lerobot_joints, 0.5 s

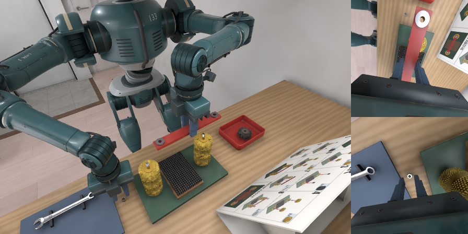R joints 91 46 -114 92 -90 67 -129, 486 -259 40, 1 -1 -100, 10 100 0, 25. L joints 94 8 -88 75 -87 94 161, 492 -14 201, -1 1 -100, 100 6 -1, 28. Torso joints 373. Base. Camera 804 -205 571, -68 32 -66, 48 88 -6
{"right_j1.pos": 91.4, "right_j2.pos": 46.4, "right_j3.pos": -114.2, "right_j4.pos": 92.2, "right_j5.pos": -90.4, "right_j6.pos": 66.8, "right_j7.pos": -128.7, "right_grip.pos": 23, "left_j1.pos": 93.6, "left_j2.pos": 7.9, "left_j3.pos": -87.6, "left_j4.pos": 74.7, "left_j5.pos": -86.8, "left_j6.pos": 94.4, "left_j7.pos": 160.5, "left_grip.pos": 25, "t1.pos": 373.2, "forward.pos": 0.0, "left.pos": 0.0, "turn_left.pos": 0.0}

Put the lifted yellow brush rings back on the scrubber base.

{"right_j1.pos": 91.5, "right_j2.pos": 46.5, "right_j3.pos": -114.2, "right_j4.pos": 92.3, "right_j5.pos": -90.5, "right_j6.pos": 66.8, "right_j7.pos": -128.5, "right_grip.pos": 23, "left_j1.pos": 92.6, "left_j2.pos": -2.5, "left_j3.pos": -88.6, "left_j4.pos": 60.8, "left_j5.pos": -88.2, "left_j6.pos": 92.7, "left_j7.pos": 156.8, "left_grip.pos": 0, "t1.pos": 373.2, "forward.pos": -0.1, "left.pos": 0.0, "turn_left.pos": 0.0}
